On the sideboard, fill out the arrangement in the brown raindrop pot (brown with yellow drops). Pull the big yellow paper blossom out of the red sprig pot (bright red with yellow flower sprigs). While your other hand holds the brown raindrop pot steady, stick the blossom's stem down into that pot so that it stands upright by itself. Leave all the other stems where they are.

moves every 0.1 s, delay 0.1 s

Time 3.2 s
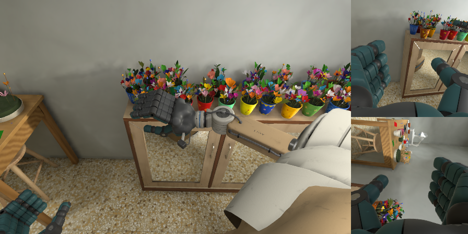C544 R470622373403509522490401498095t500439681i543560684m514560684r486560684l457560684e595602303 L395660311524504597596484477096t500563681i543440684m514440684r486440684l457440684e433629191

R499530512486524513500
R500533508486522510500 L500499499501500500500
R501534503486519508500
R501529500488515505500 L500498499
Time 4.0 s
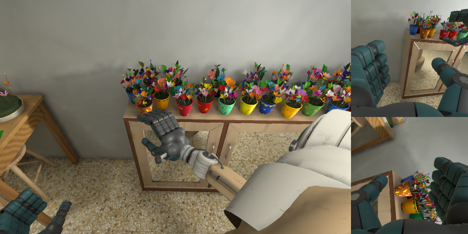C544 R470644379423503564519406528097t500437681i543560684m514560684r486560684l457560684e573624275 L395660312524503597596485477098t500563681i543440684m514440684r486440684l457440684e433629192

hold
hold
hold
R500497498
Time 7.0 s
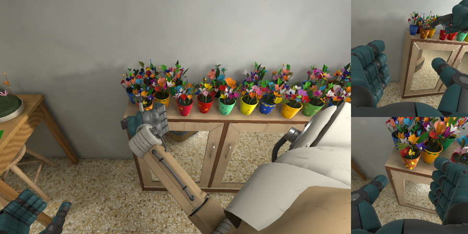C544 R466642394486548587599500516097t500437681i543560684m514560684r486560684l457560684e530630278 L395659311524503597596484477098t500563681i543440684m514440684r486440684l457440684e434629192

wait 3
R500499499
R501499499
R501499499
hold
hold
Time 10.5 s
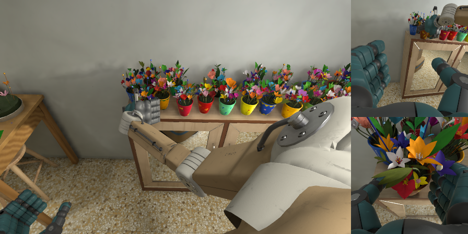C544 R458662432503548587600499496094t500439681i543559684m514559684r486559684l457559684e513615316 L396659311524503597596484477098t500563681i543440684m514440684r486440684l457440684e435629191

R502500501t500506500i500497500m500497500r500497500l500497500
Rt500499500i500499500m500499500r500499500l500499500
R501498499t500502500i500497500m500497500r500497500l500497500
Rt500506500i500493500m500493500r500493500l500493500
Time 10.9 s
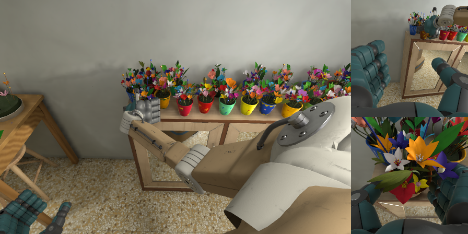C544 R458662433503549587600499496090t500441681i543557684m514557684r486557684l457557684e513615316 L396659311524503597596484477098t500563681i543440684m514440684r486440684l457440684e435629191

Rt500511500i500488500m500488500r500488500l500488500
Rt500511500i500488500m500488500r500488500l500488500
Rt500512500i500488500m500488500r500488500l500488500
Rt500512500i500489500m500502500r500489500l500489500
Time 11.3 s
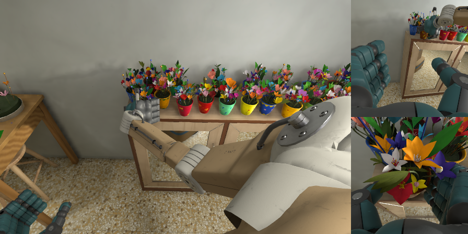C544 R458662433503549587600499496071t500449681i543546684m514546684r486546684l457546684e513614316 L396659311524503597596484477098t500563681i543440684m514440684r486440684l457440684e434629191

Rt500502500i500500499m500500499r500500499l500500499
Rt500508498i500499499m500499499r500499499l500499499
Rt500513497i500496499m500497499r500496499l500496499
Rt500514497m500495499
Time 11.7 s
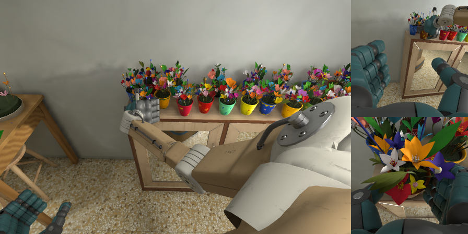C544 R458662433503549587600500496068t500452680i543545683m514545683r486545683l457545683e513614316 L396659311524503597596484477098t500563681i543440684m514440684r486440684l457440684e434629191

Rt500514497i500493499m500493499r500493499l500493499
Rt500513498
Rm500492499
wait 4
R501496498
R501496497
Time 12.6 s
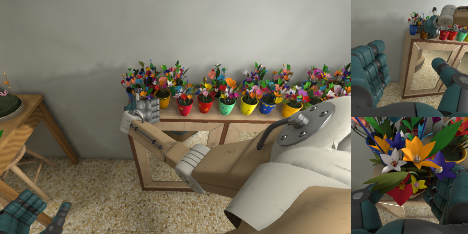C544 R458662432503549587600500496067t500452680i543545683m514545683r486545683l457545683e514615316 L396659311524503597596484477098t500563681i543440684m514440684r486440684l457440684e435629191

hold
hold
hold
R499488498500499500500
R497480497500498500500
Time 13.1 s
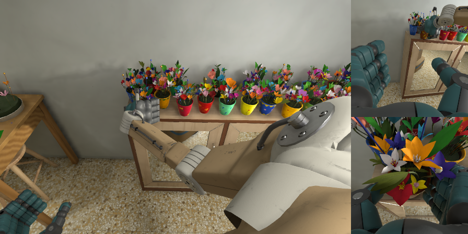C544 R458662432503549587600499497067t500452680i543545683m514545683r486545683l457545683e514615316 L396659311524503597596484477098t500563681i543440684m514440684r486440684l457440684e435629191

R491482493500492500500
R485490488500486500500
R481493484500483501500
R478495481500482501500
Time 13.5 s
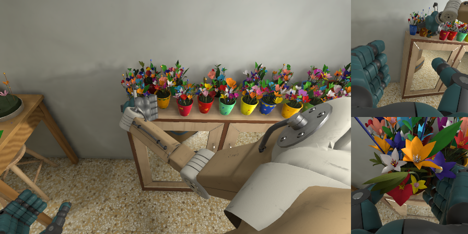C544 R454656430493549587600499508067t500452680i543545683m514545683r486545683l457545683e518617314 L396659311524503597596484477098t500563681i543440684m514440684r486440684l457440684e435629191

R478496479501482500500
R478496476501482500500
R478496474500481501500
R478496472499481501500
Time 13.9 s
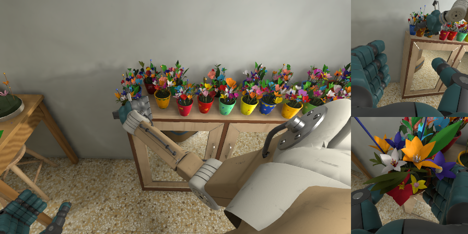C544 R444655421471549582594499534067t500452680i543545683m514545683r486545683l457545683e523621308 L396659311524503597596484477098t500563681i543440684m514440684r486440684l457440684e434629191

R479496471500481501500
R478496469500481501500
R479496466499481500500
R478495465499481500500
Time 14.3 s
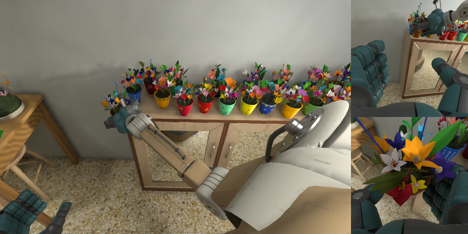C544 R433654407447548569579500561067t500452680i543545683m514545683r486544683l457544683e528624302 L396659311524503597596484477098t500563681i543440684m514440684r486440684l457440684e434629191

R479497463499481501500
R479497462500481501500
R480496460500481501500
R481496459499481501500
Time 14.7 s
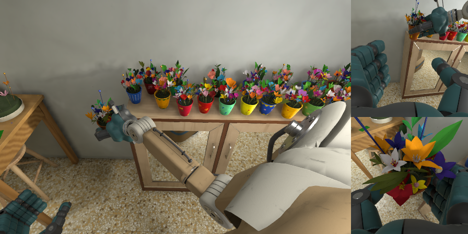C544 R424653394432548555562499578067t500452680i543545683m514545683r486544683l457544683e529625299 L396659311524503597596484477098t500563681i543440684m514440684r486440684l457440684e434629191

R482496458499481500500
R483496458499481500500
R484496457499481501500
R486497456499481501500
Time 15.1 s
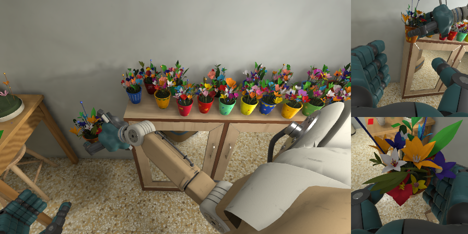C544 R416652376420549535539499592067t500452680i543545683m514545683r486544683l457544683e529626295 L396659311524503597596484477098t500563681i543440684m514440684r486440684l457440684e434629191

R488496455499480500500
R489496455499481500500
R491496458499482500500
R494497461499483500500
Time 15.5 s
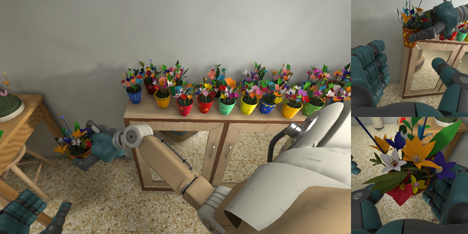C544 R409651355413548509510499600067t500452680i543545683m514545683r486544683l457544683e526627291 L396659311524503597596484477098t500563681i543440684m514440684r486440684l457440684e434629191

R496496470499486500500
R498497479499491500500
R499498488499495500500
hold
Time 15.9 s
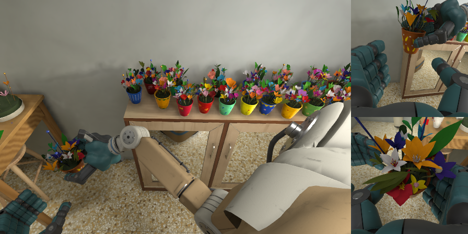C544 R407651344413549494493499600067t500452680i543544683m514545683r486544683l457544683e525627290 L396659311524503597596484477098t500563681i543440684m514440684r486440684l457440684e434629191

R501498499
hold
hold
hold
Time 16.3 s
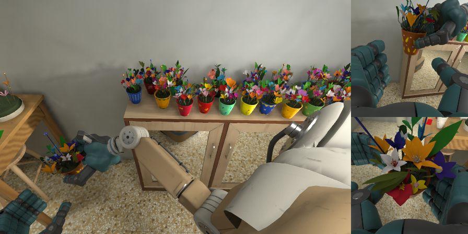C544 R407651343413549493492500600067t500452680i543545683m514545683r486544683l457544683e525627291 L396659311524503597596484477098t500563681i543440684m514440684r486440684l457440684e434629191

R502499499
hold
R502499500
hold
hold
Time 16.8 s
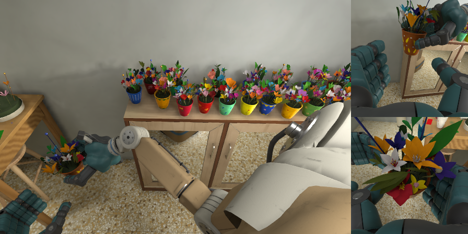C544 R407651343413549493492500600067t500452680i543545683m514545683r486544683l457544683e525627291 L396659311524503597596484477098t500563681i543440684m514440684r486440684l457440684e434629191

hold
L504499509
L508500520
L512500532
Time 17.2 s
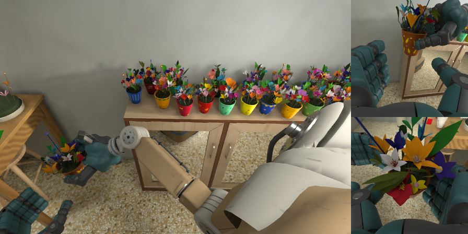C544 R407651344413549493492500600067t500452680i543545683m514545683r486544683l457544683e525627291 L397660314524503597596484477098t500563681i543440684m514440684r486440684l457440684e435629193

L515501537499501500500
L514500538
L512500534t500499500i500502500m500502500r500502500l500502500
L509499526i500500499m500500499r500500499l500500499
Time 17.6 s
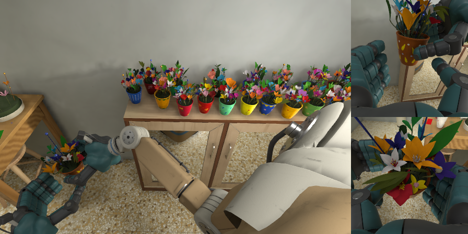C544 R407651343413549493492500600067t500452680i543545683m514545683r486544683l457544683e525627290 L402661330525503597596484475098t500563681i543440684m514440684r486440684l457440684e435628205

L506499520t500494500i500502500m500502500r500502500l500502500
L505499516t500496500i500504500m500504500r500504500l500504500
L504498514i500505500m500505500r500505500l500505500
R500498499 L502499508t500499500i500501500m500501500r500501500l500501500
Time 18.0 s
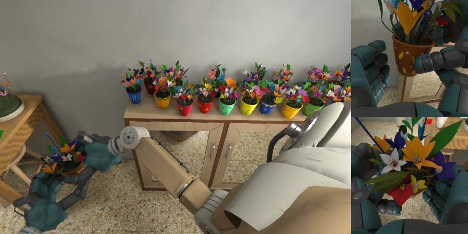C544 R408651343413549493492500600067t500452680i543545683m514545683r486544683l457544683e525627290 L405661340525503597596484476091t500560681i543443684m514443684r486443684l457443684e434625215

Lt500493500i500503500m500503500r500503500l500503500
Lt500499500i500502500m500502500r500502500l500502500
Lt500498500
L501498498t500493499i500504500m500504500r500504500l500504500
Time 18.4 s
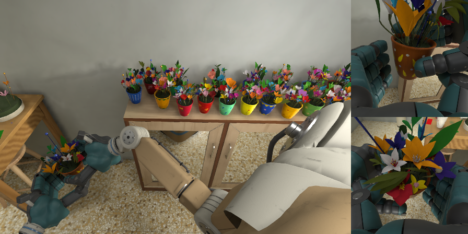C544 R407651343413549493492500600067t500452680i543545683m514545683r486544683l457544683e525627290 L405661340525504597596484476086t500558681i543445684m514445684r486445684l457445684e434625215

Lt500496500i500505500m500505500r500505500l500505500
Lt500491500i500510500m500510500r500510500l500510500
Lt500488500i500512500m500512500r500512500l500512500
Lt500488500i500512500m500512500r500512500l500512500
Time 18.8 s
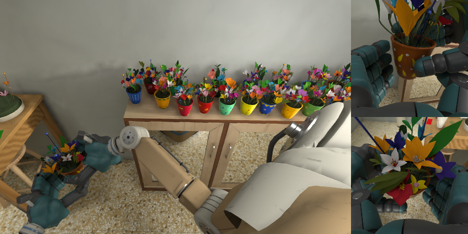C544 R407651343413549493492500600067t500452680i543545683m514545683r486544683l457544683e525627290 L405661340525504597596484476070t500550681i543454684m514454684r486454684l457454684e434625215

Lt500488500i500512500m500512500r500512500l500512500
Lt500488500i500511500m500511500r500511500l500511500
Lt500495499i500501500m500501500r500501500l500501500
Lt500489497i500502499m500502499r500502499l500502499
Lt500483495i500504498m500504498r500504498l500504498
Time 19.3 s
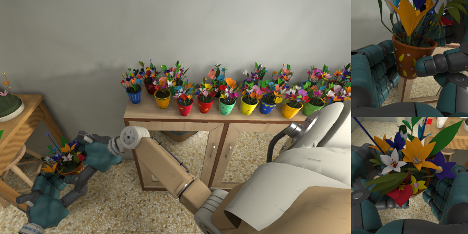C544 R408651343413549493492500600067t500452680i543544683m514544683r486544683l457544683e525627290 L405661340525504597596484476058t500545681i543461684m514461684r486461684l457461684e434625215

Lt500484496
Lt500483496i500509498m500509498r500509498l500508498
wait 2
Rt500507500i500496500m500497500r500497500l500497500
Rt500501500i500501500m500501500r500501500l500501500
Rt500499500
Rt500499500i500502500m500502500r500502500l500502500
Rt500498500i500502500m500502500r500502500l500502500
Rt500498500i500503500m500503500r500503500l500503500
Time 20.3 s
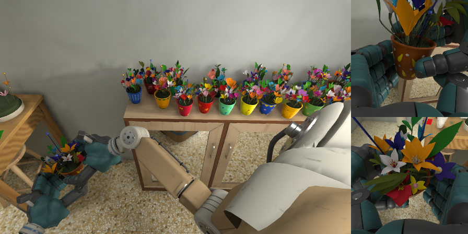C544 R407651343413549493492500600071t500450680i543546683m514546683r486546683l457546683e525627290 L405661340525504597596484476056t500542680i543461683m514461683r486461683l457461683e434625215

Rt500491500i500508500m500510500r500508500l500508500
Rt500484500i500513500m500514500r500513500l500513500
Rt500486500m500511500
Rt500492500
Rt500497500
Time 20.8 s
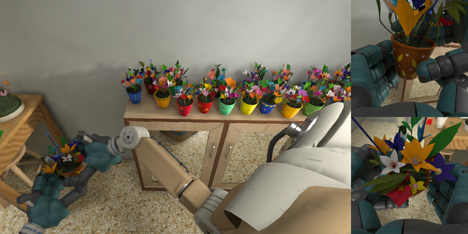C544 R407651343413549493492500600093t500439680i543557683m514558683r486557683l457557683e525627290 L405661340525504597596484476056t500542680i543461683m514461683r486461683l457461683e434625215

hold
R506496499
R515490500
R528483501
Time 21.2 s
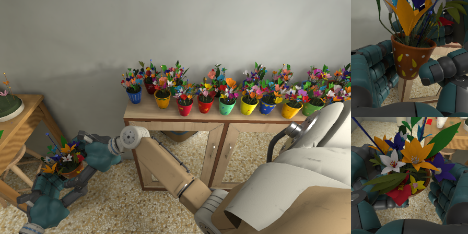C544 R409650343413549493492500600098t500436680i543560683m514560683r486560683l457560683e528627290 L405661340525504597596484476056t500542680i543461683m514461683r486461683l457461683e434625215

R541476503500500501500
R550473507500499500500
R554473513502496499500
R547477521506491496500
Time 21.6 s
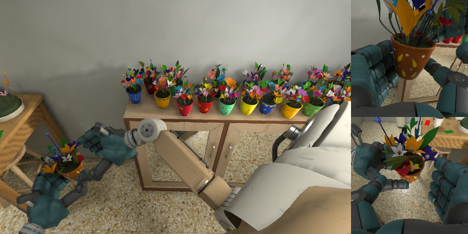C544 R425642345413549493492499600098t500436680i543560683m514560683r486560683l457560683e541628293 L405661340525503597596484476056t500542680i543461683m514461683r486461683l457461683e434625215

R534484530512486492500
R523486536516482490500
R519485539518480489500
R520482541519481488500
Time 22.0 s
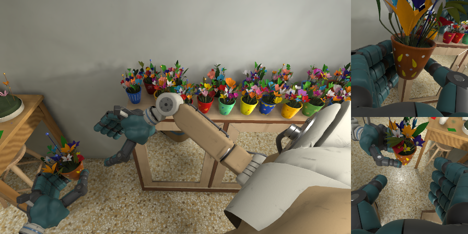C544 R440635356421559486473486595098t500436680i543560683m514560683r486560683l457560683e554618314 L405661340525504597596484476056t500542680i543461683m514461683r486461683l457461683e433625215

R521478543519482488500
R522475544519483488500t500505500i500494500m500494500r500494500l500494500
R523473545520483488500t500511500i500488500m500488500r500488500l500488500
R525472544519483488500t500512500i500488500m500488500r500488500l500488500 L497497501499500501500
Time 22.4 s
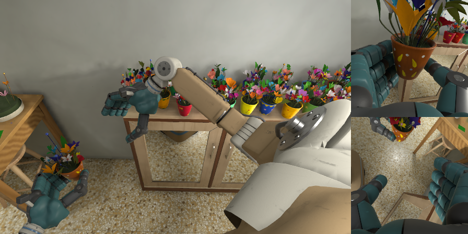C544 R451626378439578486441467573094t500438680i543557683m514557683r486557683l457557683e551600338 L405661340525504597596484476056t500542680i543461683m514461683r486461683l457461683e434625214

R527470544519483487500t500512500i500488500m500488500r500488500l500488500 L490496506498500502500
R530468544518483486500t500512500i500488500m500488500r500488500l500488500 L485496511498500503500
R532468543518483484500t500512500i500488500m500488500r500488500l500488500 L484496513497500504500
R536469542516483484500t500512500i500488500m500488500r500488500l500488500 L484496513496499504500
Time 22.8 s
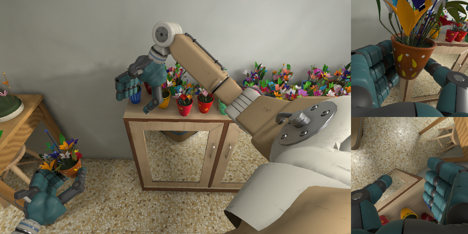C544 R464614398459591495418465545066t500450681i543542683m514542683r486542683l457542683e546585349 L400661344525507597596487476056t500542680i543461683m514461683r486461683l457461683e428622218

R541470540514483483500t500512500i500495500m500495500r500495500l500495500 L484496512496499504500
R547475537512482484500t500505500i500495500m500495500r500495500l500495500 L484496512496500503500
R551484535509481485500t500506500 L484495512497500504500
R555497533505481488500t500502499i500499500m500499500r500499500l500499500 L484495512497499504500
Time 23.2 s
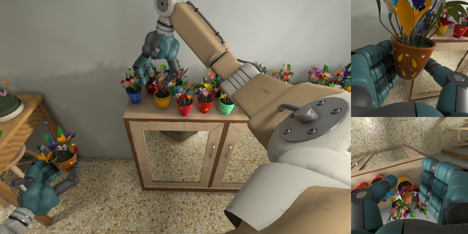C545 R484603415481598505403481514048t500460681i543534683m514534683r486534683l457534683e546573355 L393660350524514596597491477056t500542680i543461683m514461683r486461683l457461683e422618224

R557509529502482492500t500507499i500498500m500498500r500498500l500498500 L486496511497499503500
R555518524500485496500t500502500i500499500m500499500r500499500l500499500 L490496508498500502500
R552522518500487498500t500505499i500498500m500498500r500498500l500498500
R542520512501490500500t500501500i500501500m500501500r500501500l500501500 L499496498499499501500
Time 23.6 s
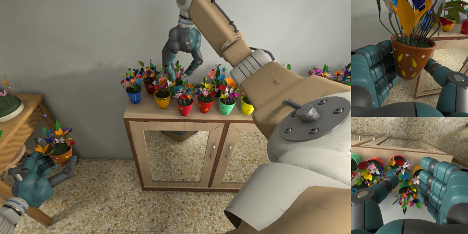C545 R505607427490599503401490491042t500464680i543532683m514532683r486532683l457532683e551568356 L388660354523518595597494477056t500542680i543461683m514461683r486461683l457461683e417614229

R531514508501494500500i500501500m500501500r500501500l500501500
R518507504501497500500i500501500m500501500r500501500l500501500
R507502500
R501500498 L500498498
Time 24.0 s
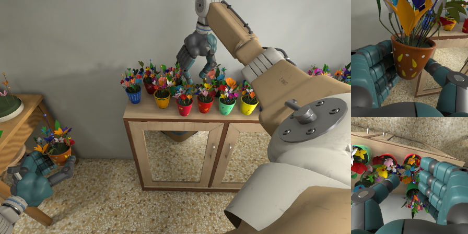C545 R519614432489599502403490479042t500465680i543532683m514532683r486532683l457532683e557567355 L387660355522519595597494478056t500542680i543461683m514461683r486461683l457461683e417614228

hold
hold
hold
hold
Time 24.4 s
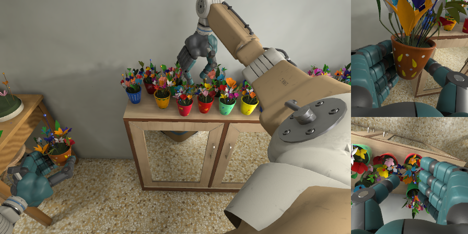C545 R519615432489599502403490479042t500465680i543532683m514532683r486532683l457532683e557567354 L388660354522519595597494478056t500542680i543461683m514461683r486461683l457461683e417614228

R500497496 L502495497
hold
hold
R500497497
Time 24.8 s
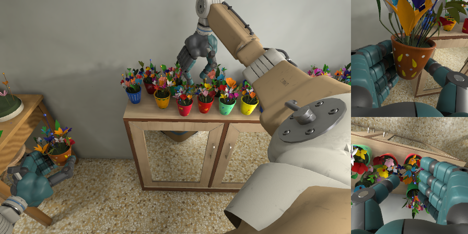C545 R519614431490599502403490479042t500465680i543532683m514532683r486532683l457532683e558567354 L388660354522519596597494478056t500542680i543461683m514461683r486461683l457461683e418615228

hold
R501498498 L501497498
R506500500
R512503503
R520507507501500501500
R524510510
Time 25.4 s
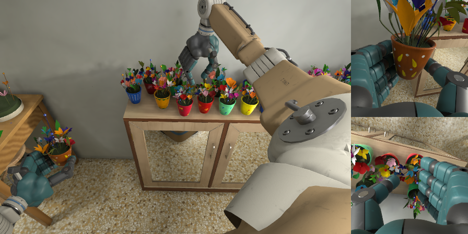C545 R522616433489599502403490479042t500465680i543532683m514532683r486532683l457532683e558567354 L388660354522519595597494478056t500542680i543461683m514461683r486461683l457461683e418615228

R526511510
R524510510
R520508507501500500500
R515506504
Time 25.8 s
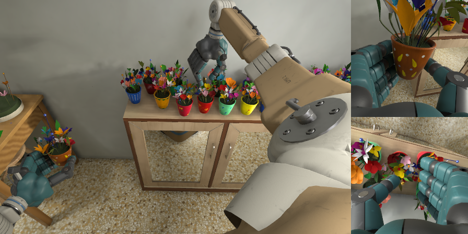C545 R532621438488599502403489479042t500465680i543532683m514532683r486532683l457532683e558565355 L388660354522519595597494478056t500542680i543461683m514461683r486461683l457461683e418615228

R508502501
hold
hold
R500505496
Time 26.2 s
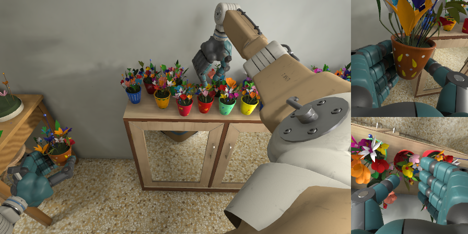C545 R536623440488599503403489479042t500465680i543532683m514532683r486532683l457532683e558564355 L388660354522519595597494478056t500542680i543461683m514461683r486461683l457461683e418615228

R501512495
R501515495
R500514496
R500514496501500499500
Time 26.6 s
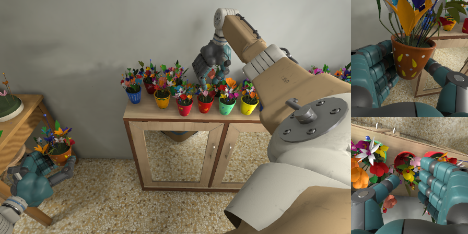C545 R536629440488599503403489479042t500465680i543532683m514532683r486532683l457532683e557566355 L388660354522519595597494478056t500542680i543461683m514461683r486461683l457461683e418615228

R500512495
R500506495
hold
hold
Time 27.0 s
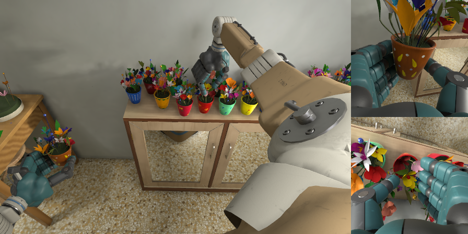C545 R536634440489599503403490479042t500465680i543532683m514532683r486532683l457532683e557568354 L388660354522519595597494478056t500542680i543461683m514461683r486461683l457461683e418615228

Rt500502500i500498500m500498500r500498500l500498500
Ri500499500m500499500r500499500l500499500
Rt500504500i500499500m500499500r500499500l500499500
R500499496i500499500m500499500r500499500l500499500
